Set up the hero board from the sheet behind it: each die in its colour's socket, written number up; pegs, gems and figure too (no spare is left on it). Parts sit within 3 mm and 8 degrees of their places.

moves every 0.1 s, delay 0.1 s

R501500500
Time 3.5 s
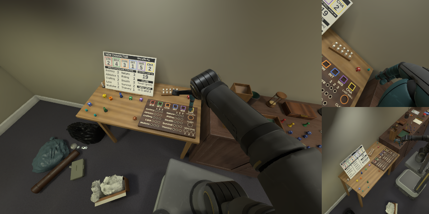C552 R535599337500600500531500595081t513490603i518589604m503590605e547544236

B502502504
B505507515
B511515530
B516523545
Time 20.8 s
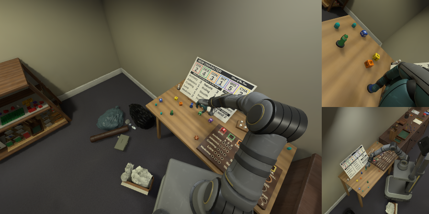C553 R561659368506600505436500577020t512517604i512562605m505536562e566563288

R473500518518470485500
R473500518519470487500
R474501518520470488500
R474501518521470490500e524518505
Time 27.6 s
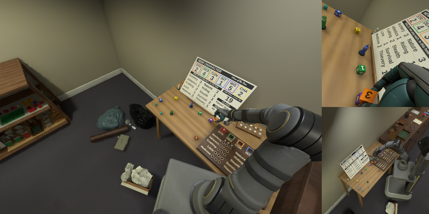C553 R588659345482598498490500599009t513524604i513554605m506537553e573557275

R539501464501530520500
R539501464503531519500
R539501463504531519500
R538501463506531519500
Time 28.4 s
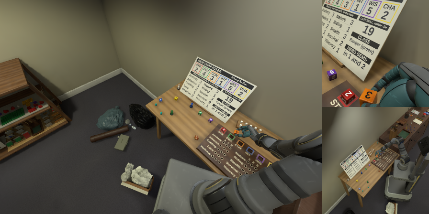C553 R612659323451581533556500583009t513524604i513554605m506537553e584559263

R523521476508520510500
R516528483506514507500
R508529491
R503525496
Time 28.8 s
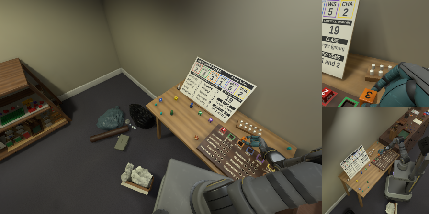C553 R619666316451571551573501568009t513524604i513554605m506537553e592565261

R501515499
hold
R500502501
hold
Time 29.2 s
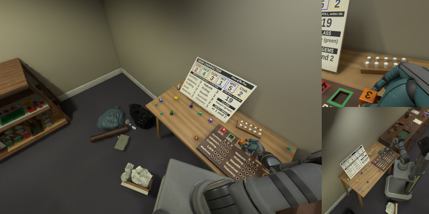C553 R620671315452571552574501567009t513524604i513554605m506537553e595568262

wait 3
R500500501
hold
hold
R499501501501501500500
R499503501
R499505501
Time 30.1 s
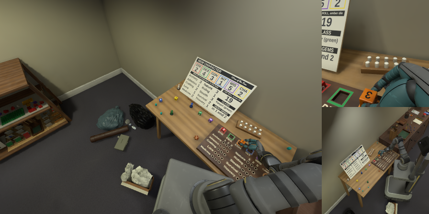C553 R619671315452570552574501567009t513524604i513554605m506537553e595568262

R500506500501501500500
R500507500
R500507500
hold
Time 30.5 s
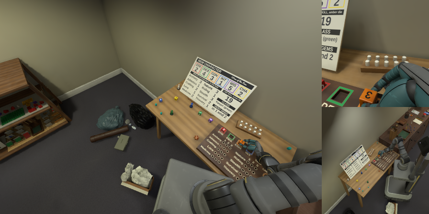C553 R619673315452570554575500566009t513524604i513554605m506537553e596570262

hold
hold
hold
Rt501505499i500495499
Rt499500500i500499500
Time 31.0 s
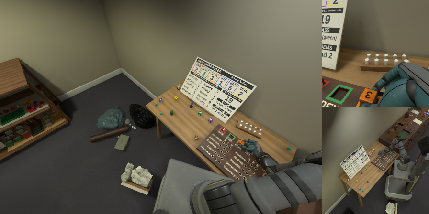C553 R619674315453570554575500566009t513524604i513554605m506537553e597571262

Rt500499500i500501500
Rt500498500i501501500
Rt500498500i500502500
Rt500497500i500503500
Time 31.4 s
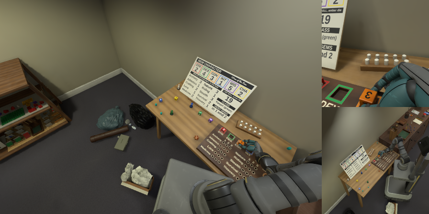C553 R619674315453570554575500566012t513522604i513555605m506537553e597571262

Rt500494500i500506500m500499503
Rt500495500i500505500m500499506
Rm500499507
hold
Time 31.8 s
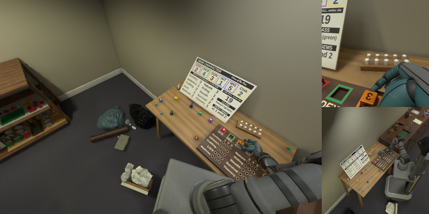C553 R619674315453570554575500566019t513517604i513561605m506536557e597571262

R500496500m500500504
R500488500
R498476503
R495463507500499500500
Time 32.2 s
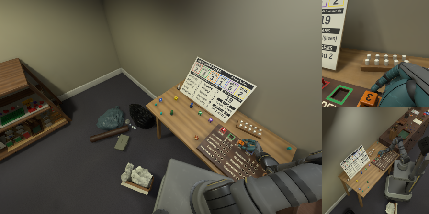C553 R619672315453570554575500566020t513516604i513562605m506536562e595568261

R486461517500498500500
R476468530500497500500
R466481542500496500500
R460491549500495500500
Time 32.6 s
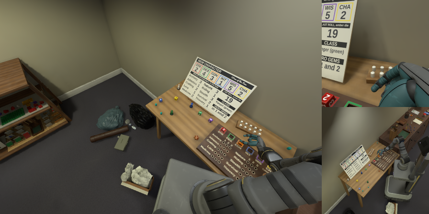C553 R614661321452570553574500568020t513516604i513562605m506536562e586560263

R458497552500495500500
R458499552500495500500
R458499552500495500500
R458499552500495500500
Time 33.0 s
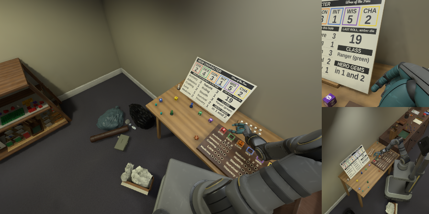C553 R601659338449570550570500572020t513516604i513562605m506536562e583560269

R458500552499495500500
R457500552499495500500
R458503551500495499500
R459507550500495499500
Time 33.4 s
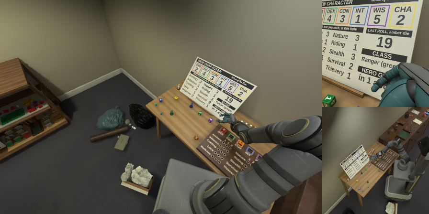C553 R587660354446571546565500576020t513516604i513562605m506536562e580562277

R466517541
R477528529500498500500
R487533515500499500500
R495531506
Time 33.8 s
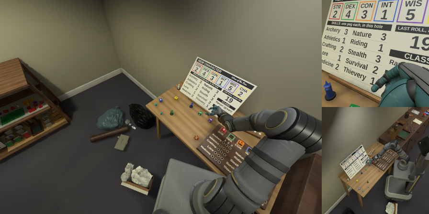C553 R576665367445571544562500578020t513516604i513562605m506536562e579569286

R499522502
hold
hold
hold
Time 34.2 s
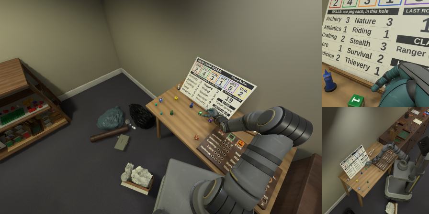C553 R576673368445571544562500579020t513516604i513562605m506536562e581573289

hold
R498503503500498500500
R495507505500497500500
R492511508
R490514509500498500500
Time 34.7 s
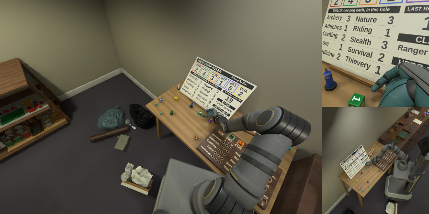C553 R575674369444571543560500580020t513516604i513562605m506536562e581575290

R490513509
R492511506
R495506504
hold
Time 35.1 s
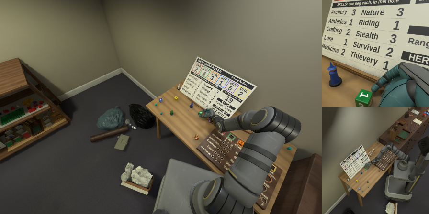C553 R572678372443571542559500580020t513516604i513562605m506536562e580578293

hold
hold
Rt500503500i500497500
Rt500505500i500495500
Ri500495500
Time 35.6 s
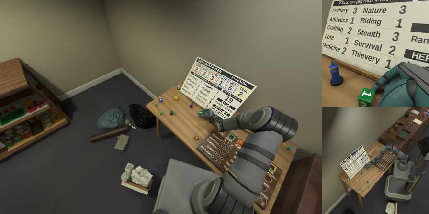C553 R571678372443571542559500580017t513518604i513559605m506536562e580578293

Rt500504500i500495500
Rt500504500i500495500
Rt500504500i500495500
Rt500502500
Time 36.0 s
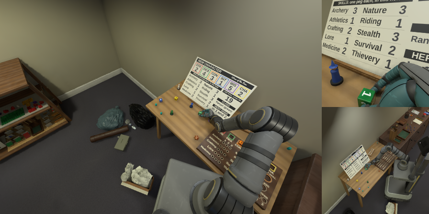C553 R571678372443571542559500580011t513522605i513554606m506536562e580578293

Rt500503499i500496499
Rt500507498i501492497m500500498
Rt501511497i502489496m500500497
R500498500
R500492500t501512497m500500497
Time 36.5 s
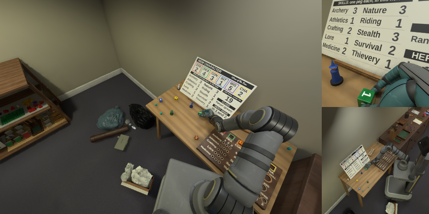C553 R571678372443571542559500580009t513523604i513553605m506536560e580578293

R500482500m500500497
R501469499
R503457498498501499500m500500497
R509454492493502495500
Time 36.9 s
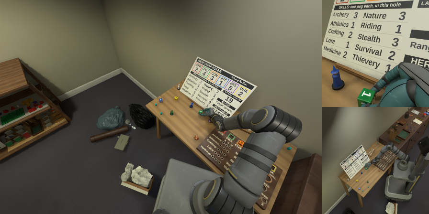C553 R571672372443571542560500580009t513523604i513553605m506536557e579572290

R516457486488504491500
R522469481484506488500m500501498
R524481479482506487500
R524490479481506486500
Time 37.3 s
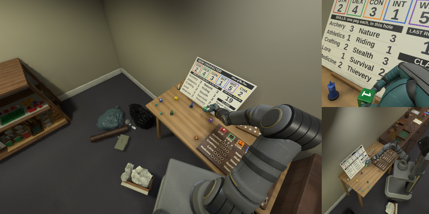C553 R577660367452581535564504577009t513523604i513553605m506537554e573560281

R525493478480505485500
R524494478480504485500
R524494477481503484500
R523494477481502484500
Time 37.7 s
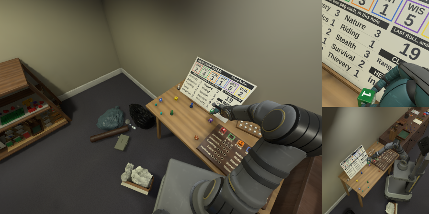C553 R585658359468593518569510572010t513523604i513553605m506537553e568556278

R523494477481502483500
R522494477481501483500
R522495477482501482500
R521495477482500482500
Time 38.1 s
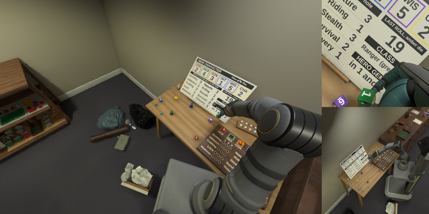C553 R593656351486599498572511568010t513523604i513553605m506537553e563554278

R520495477482500482500
R519497477482500482500
R518498477483499482500
R516501478483499481500
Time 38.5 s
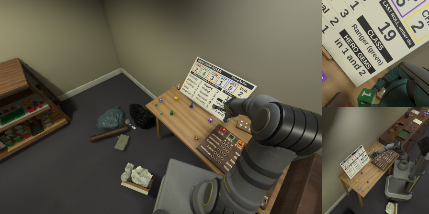C553 R600655343506597479574510566010t513523604i513553605m506537553e560554279

R514503478483498481500
R512506479483498480500
R510509480484498480500
R508514480484498480500
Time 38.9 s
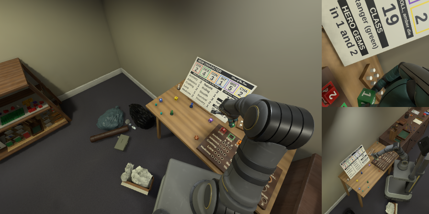C553 R605656335527588461575506566010t513523604i513553605m506537553e557556283

R506520481485498481500
R505528484488499484500e498523529
R504534489492499488500
R502533494
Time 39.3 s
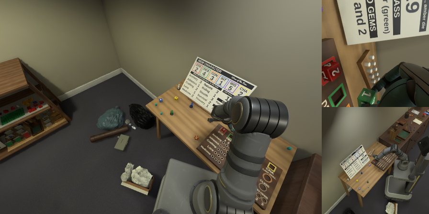C553 R608662329544574449574501567010t513523604i513553605m506537553e556562292

R501527497
R500516498
hold
hold
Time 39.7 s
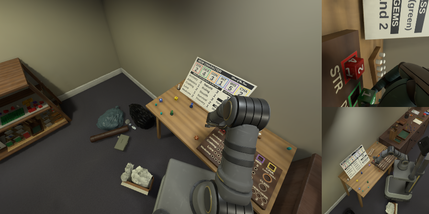C553 R608671328548571448574500567010t513523604i513553605m506537553e556567296

hold
hold
R501501500501500501500
R502502499502500501500
R502502499503500501500
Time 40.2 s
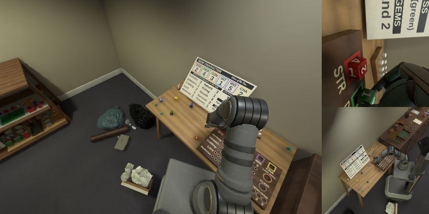C553 R608671328547571448574500567010t513523604i513553605m506537553e556567296

R501502500
R501503500
R500504500
R500506500
